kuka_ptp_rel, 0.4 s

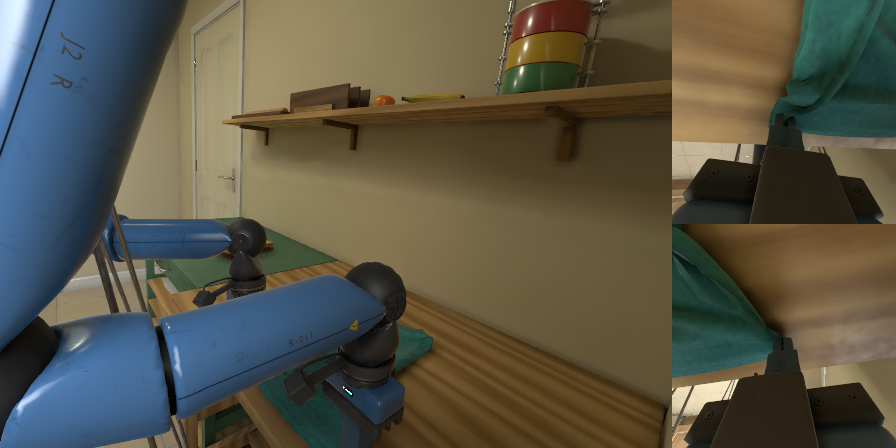R joints 4 -27 121 0 -94 -4, 268 -227 24, 0 0 -100, 0 -100 0, 2. L joints -37 -21 115 7 -89 38, 256 45 18, 0 -16 -99, 0 -99 16, 4. Torso joints 739. Base. Camera 6 -446 397, 65 73 -21, 75 -65 8

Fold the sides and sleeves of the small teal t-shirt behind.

R: GRIP(2.9)
L: PTP_REL {A1 1.46, A2 -0.48, A3 0.00, A4 0.19, A5 0.27, A6 -1.49}
L: GRIP(5.8)
